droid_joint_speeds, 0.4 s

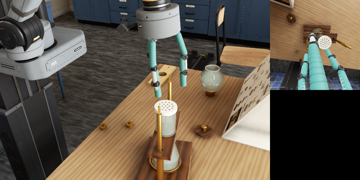R joints 51 -62 28 85 -23 72 -67, 580 -54 258, 12 -2 -99, 85 -51 11, 76. Torso joints 835. Camera 835 -647 638, -43 74 -52, 88 48 -6

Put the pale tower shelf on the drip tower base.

[0.24, -0.97, -0.39, 0.92, -0.11, -1.18, 1.23, 0.40, 0.000]
